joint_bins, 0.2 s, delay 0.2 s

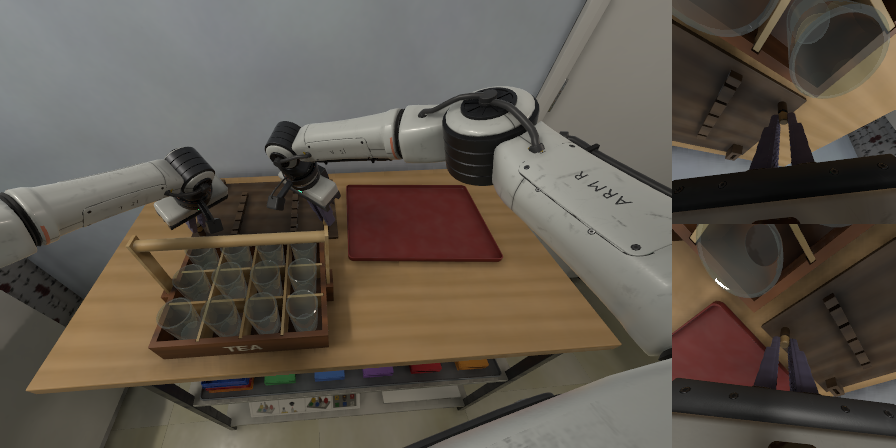R joints 92 8 -113 58 -96 79 -70, 616 -143 48, 19 -30 -94, 85 53 0, 14. L joints 86 13 -105 58 -118 70 -92, 688 170 47, 44 27 -85, -53 85 0, 14. Torso joints 371. Base. Head -17 46. Camera 147 -24 521, 67 -21 -72, -30 -96 0

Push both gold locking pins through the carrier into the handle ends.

136 135 134 136 135 134 128 16 136 133 134 133 137 135 122 16 128 128 128 128 128 128
